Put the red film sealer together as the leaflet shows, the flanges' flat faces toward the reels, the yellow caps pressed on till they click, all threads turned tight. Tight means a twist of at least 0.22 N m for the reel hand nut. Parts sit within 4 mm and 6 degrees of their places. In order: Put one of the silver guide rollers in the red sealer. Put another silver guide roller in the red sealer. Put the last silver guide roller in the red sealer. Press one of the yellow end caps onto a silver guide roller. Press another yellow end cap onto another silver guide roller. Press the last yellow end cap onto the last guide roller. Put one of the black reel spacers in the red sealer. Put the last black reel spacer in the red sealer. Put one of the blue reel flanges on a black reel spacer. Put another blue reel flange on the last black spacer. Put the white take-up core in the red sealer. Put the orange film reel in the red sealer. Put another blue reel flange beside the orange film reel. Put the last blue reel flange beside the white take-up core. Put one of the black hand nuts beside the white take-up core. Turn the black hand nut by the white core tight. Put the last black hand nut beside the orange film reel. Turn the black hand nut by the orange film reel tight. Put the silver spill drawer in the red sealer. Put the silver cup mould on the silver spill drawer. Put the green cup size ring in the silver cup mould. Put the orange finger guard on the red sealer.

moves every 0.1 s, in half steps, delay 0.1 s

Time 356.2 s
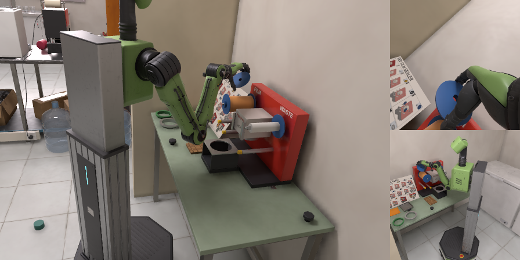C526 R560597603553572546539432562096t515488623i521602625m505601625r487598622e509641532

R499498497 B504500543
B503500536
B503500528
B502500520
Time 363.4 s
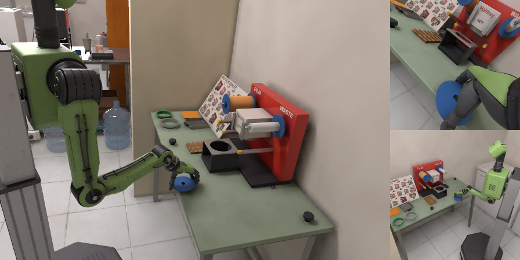C526 R501689501503600508584493553096t515488623i521602625m504602625r487598622e424652436

Rt500499500i500501500m500502500r500502500
Rt500498499i500503499m500503500r500503500
Rt500498499i500504499m500504500r500504500
Rt500495497i500507496m500508498r500511498
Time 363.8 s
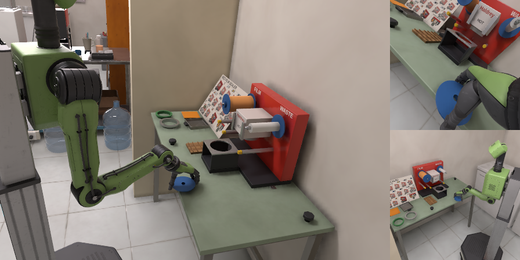C526 R501689501503600508584493553096t515485622i521605624m504605625r487601622e424652436

Rt500495497i500507496m500508497r500511496
Rt500497498i500505497
Rt502499500
Rt501501500r501501500
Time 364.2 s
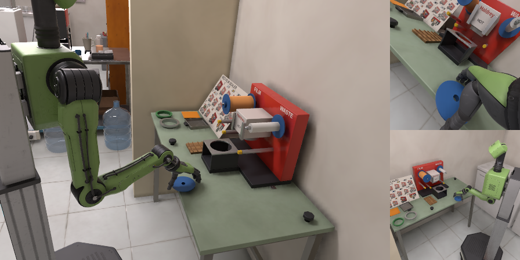C526 R501689501503600508584493553096t515481619i521611621m504612622r487612618e424652436

Rt502501500
Rt499500500
R498494499t499500500
R493486497
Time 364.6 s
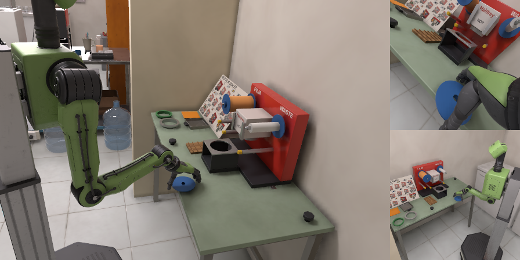C526 R501688501503600508584493553096t515481620i521611621m504613622r488613619e424652436

R485472493501500498500
R476460489503500497500
R475466482509500489500
R479486478518498475500
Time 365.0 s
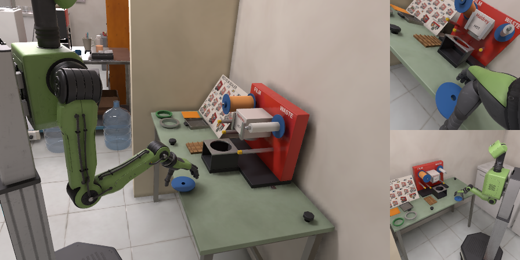C526 R497681499508599512584487553096t515482620i521611621m504613622r488613619e419651432

R487504476521496468500
R492512479522496466500
R494516484521494468500
R491514485521492468500
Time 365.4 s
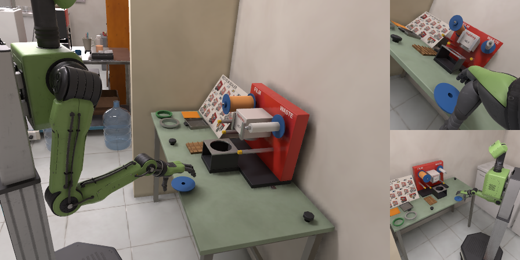C526 R495683495530591527575460552096t515482620i521612621m504613622r488613619e409648420

R488512483520492465500
R485508480520492465500
R480506476519492467500
R477504474520492465500
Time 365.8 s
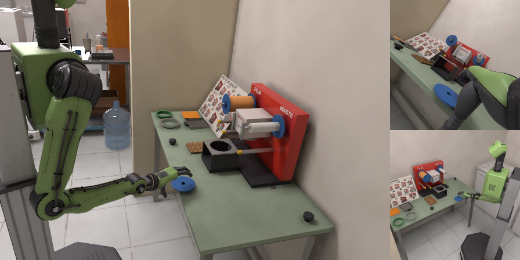C526 R493684491549576542559435548096t515482620i521612621m504613622r488613619e403644412

R471500472518492464500
R466496467517492466500
R466494467517494468500
R471494472515496472500
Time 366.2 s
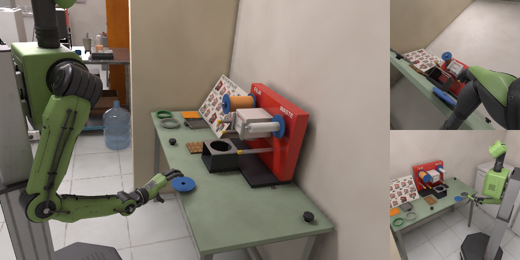C526 R486683485564555554537417541096t515482620i521612621m504613622r488613619e400642407

R479496479509498480500
R492498490
R499498497
hold
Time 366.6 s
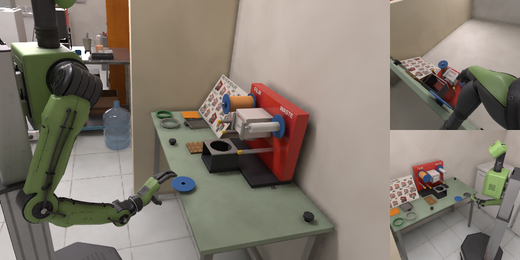C526 R484682482568547557529412538096t515482620i521612621m504613622r488613619e400641406

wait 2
Rt500501501i501499501m501499500r500492502
Rt500503503i502496503m501497502r500463499
Rt500506504i502494504m502495503r501435476
Rm502495503r502442450
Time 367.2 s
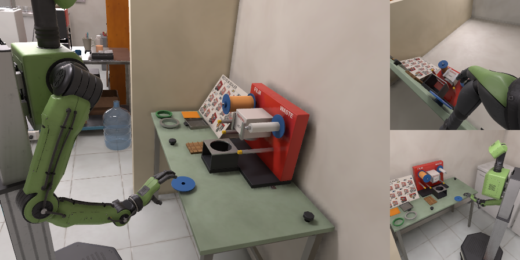C526 R484682482568547557529412538096t515483621i523610623m505611623r488584620e400641406

Rr502471455
R500500500
Rr501499493
Rr500500495
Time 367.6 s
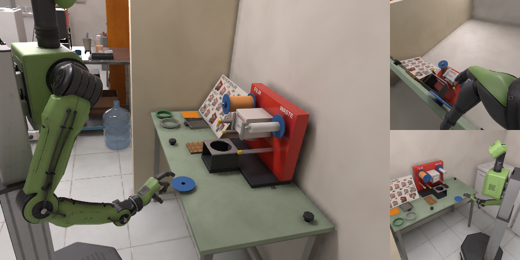C526 R484682482568547557529412538096t515488623i523606624m506607625r490540570e400641406

R506498496504498495500t500512502i500488501m500491500
R515496491510494483500t500515502i500485501m500488500
R522502490518496475500i500487500m500488500
R522514495524498476500i500489500m500488500
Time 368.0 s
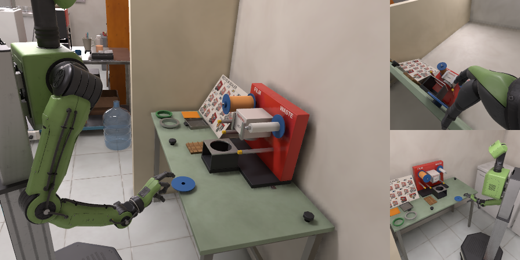C526 R485681481569541560523409535084t515497624i523594626m506598625r490540566e403642406

R517522501528500477500t500507500i500488500m500488500
R507524510530502478500t500500498i500488500m500488500
R496522514528502482500t499501498i500488500m500488500
R490516517524502487500t499508499i500488500m500488500
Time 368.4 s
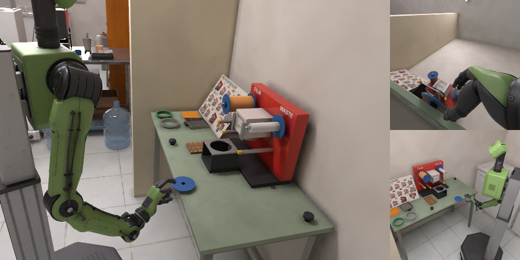C526 R489685482574512566504401514059t515506625i523577625m506581625r490540566e417650422

R489508515517502492500t500511500i500490500m500488500
R491504511511500496500t500512500i500495500m500495500
R496502505505500498500t500511500i500497500m500494500
R499500502t500511500
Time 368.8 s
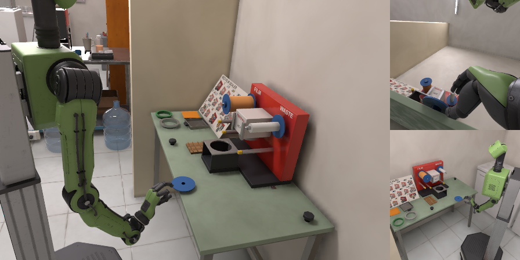C526 R487686485575500566498400502035t515518625i523566625m506569626r490540566e421651430

Rt500502499i500498499m500497499
Rt501505499i500496499m500495499r500501498
Rt500501500i501500500m500499500r500500501
Rt500505500i500499500m500499500r501500500
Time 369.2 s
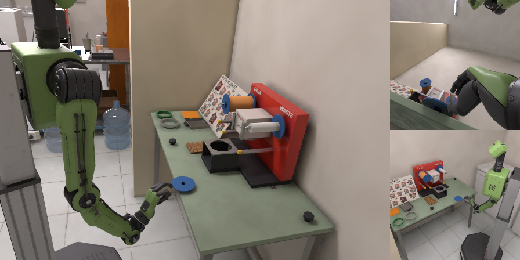C526 R487686485575500566498400502023t515525624i523563625m506563625r490541565e421651430

Rt500508499i500498500m500498499r500500497
Rt500501500i500501500m500501500r500500501
Rt500499501i500503501m500502501r500500502
Rr500500502
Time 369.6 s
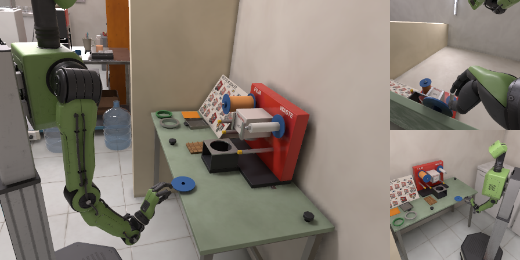C526 R487686485575500566498400502018t515530624i524563625m506563625r490540565e421651430

hold
hold
R498510519502502501500
R498518534505504504500
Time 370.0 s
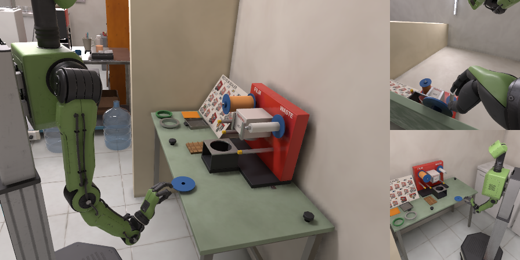C526 R486687486576500565498400502022t515528625i524565626m506565626r490540566e422651432

R509514535
R521508522
R526502512
R522500505500498500500
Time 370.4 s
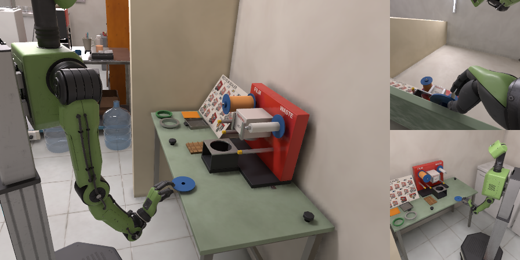C526 R490689491577500564500400500022t515528625i524565626m506565626r490540566e428652439

hold
R504500502
hold
hold
hold
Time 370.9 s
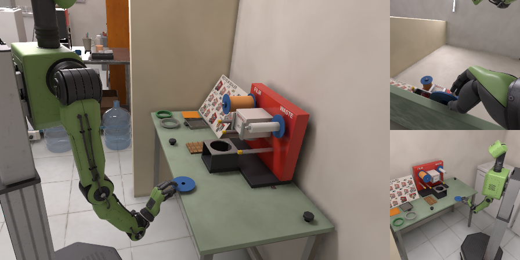C526 R491689492576500565500400500022t515528625i524565626m506565626r490540566e429652440

hold
R498502499
hold
R500500500500500500500
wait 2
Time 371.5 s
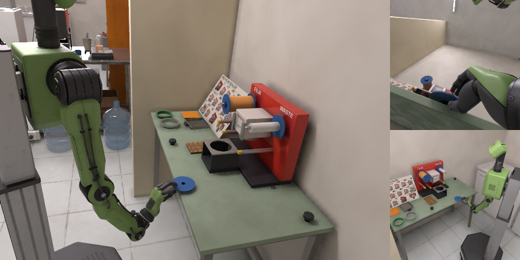C526 R491689491576500565500400500022t515528625i524565626m506565626r490540566e430652440

Rt500506500i500494500m500495500
Rt500507500m500494500
Rt500506500i500493500m500494500
Rt500506500i500493500m500494500
Rt500505500i500493500m500494500
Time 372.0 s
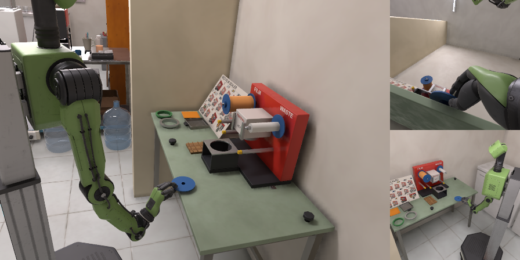C526 R491689491576500565500400500006t515536625i524557626m506558626r490540566e430652440

Rt500506499i500493499m500494499
Rt500503499i500497499m500499499
Rt500508497i499495498m500497498r500500499
Rt501515495i498493497m499494497r500500497
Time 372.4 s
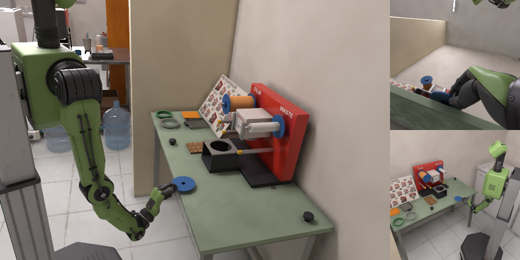C526 R491689491576500565500400500001t515538625i524554626m506555625r490540566e430652440

Rt502518493i497491496m499492496
Rr500500497
Ri498490496m500492496r500500497
R500490500r500500497
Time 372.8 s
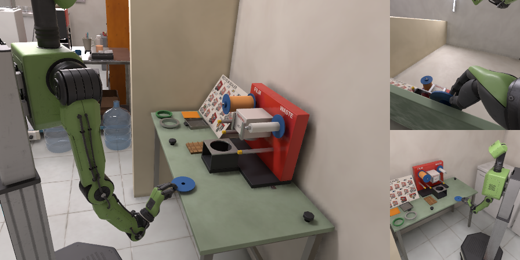C526 R491689491576500565500400500000t515540624i524554626m506554625r490540562e430652440

R502476501r500500497
R504458502498498499500
R507444503497498501500r500501497
R517432512493498506500
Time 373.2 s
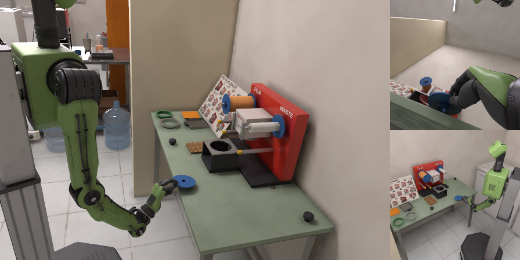C526 R492681492575501566500400501000t515540624i525553626m507554625r490541558e421651431

R528424521489498510500
R533422528487496514500r500501499
R537422534488496517500
R538426537487498518500
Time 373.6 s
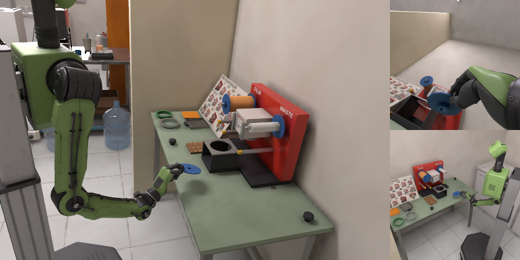C526 R499665498573515567511401510000t515540624i525553626m507554625r490542557e414649422

R538432537484498521500
R539438535485500524500
R539442535485500524500r500501499
R542446534487502525500
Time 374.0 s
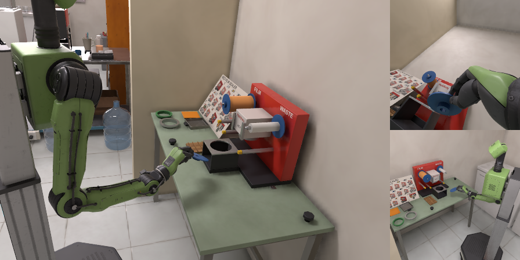C526 R507653504569532565525405520000t515540624i525553626m507554625r490542556e414649421

R542452534486502527500
R544456533487504529500
R547458532488506532500
R548462530488508532500
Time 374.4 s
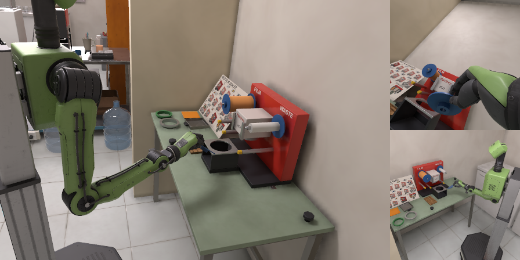C526 R517643512560555558548417529000t515540624i525553626m507554625r490543555e425651427

R551464532487508534500
R554466531488510536500
R559464531488512536500
R565460527485512537500t503517494
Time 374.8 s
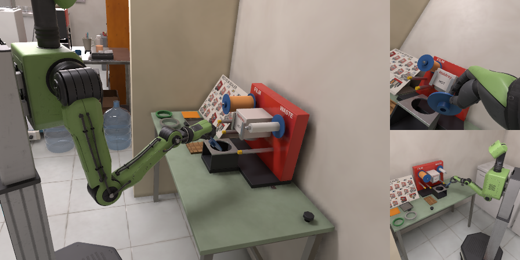C526 R529636518547574548570435531000t515540624i525553626m507554625r490543555e442650442

R568456524482514540500
R574452520477516542500
R579444514474516543500
R581436501469516543500
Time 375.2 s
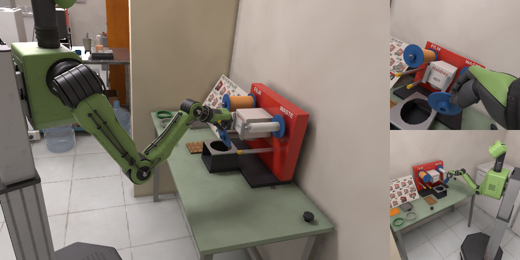C526 R544626522525592531589466530000t516540624i525553626m507554625r490543555e467637461

R578432487466514542500
R563444478472510533500
R544460476479506521500
R526474481487502514500
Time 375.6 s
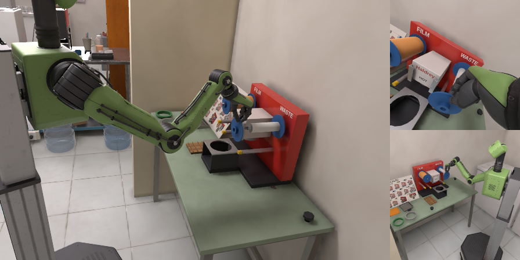C526 R556615518502599510596496527000t516540624i525553626m507554625r490543555e487614471

R512484488492502507500
R505494494
hold
hold
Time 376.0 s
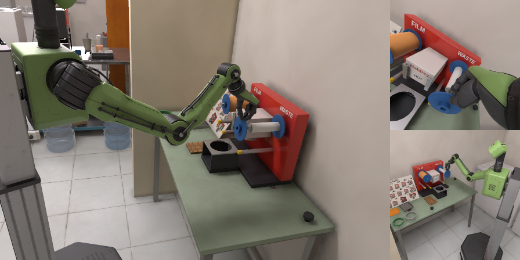C526 R558613516498600507597500526000t516540624i525553626m507554625r490543555e489610472

hold
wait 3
R499500497503502497500
R498500495508506493500t504517493m498491495
R498500495510506492500
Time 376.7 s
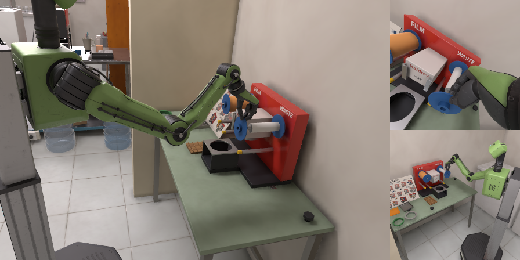C526 R558613516500600509597498525000t516540624i525553626m507554625r490543555e489612470

R498500495508506493500
R506498501504504495500
R515500505
R519500506
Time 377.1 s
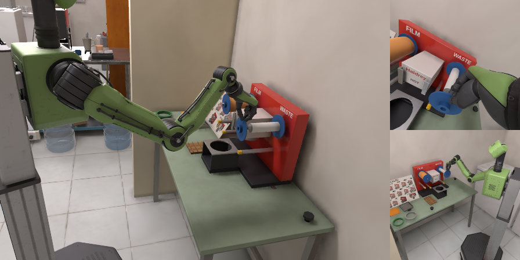C526 R559613516505599514597492521000t516540624i525553626m505554625r490543555e488614469

R520500505
R520498505
R517498506
R510500507
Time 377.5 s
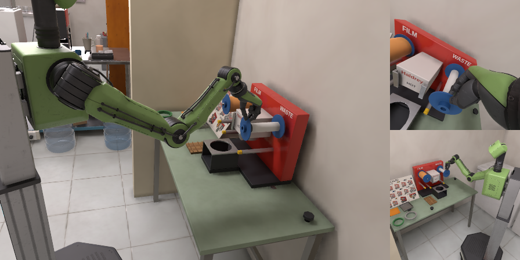C526 R564613517505599513597492521000t516540624i525553626m505554625r490543555e490611470

R506500507
R503496503
R501496498m500492496
R502496496
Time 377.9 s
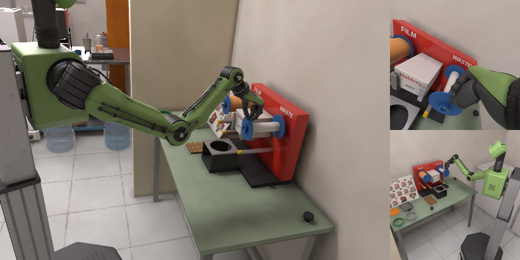C526 R565613518505599514597492521000t516540624i525553626m505554625r490543555e490610470

R502498496
hold
R499500497
R501502498
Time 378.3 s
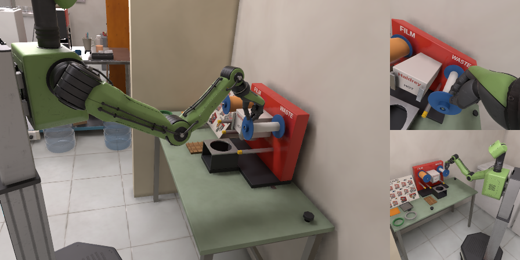C526 R565613517505599513597492521000t516540624i525553626m506554625r490543555e490610470

R500504500
R498504504
R500502504
R506500505
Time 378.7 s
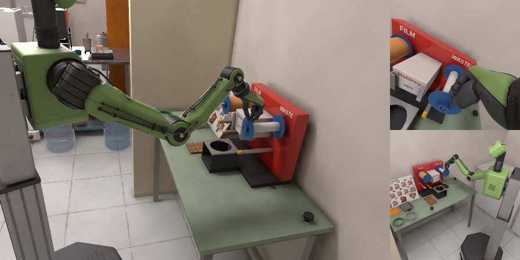C526 R565613518505599514597492521000t516540624i525553626m506554625r490543555e490610470

R512498503
R514498504t502517493i497489495
R512498503
R506498501
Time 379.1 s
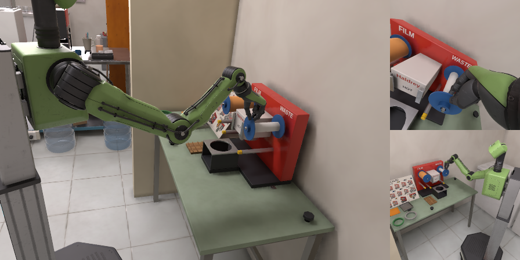C526 R568613518505599513597492521000t515540624i525553625m506554625r490543555e491608471

hold
hold
hold
hold
Rt502513495i497493497m500494497
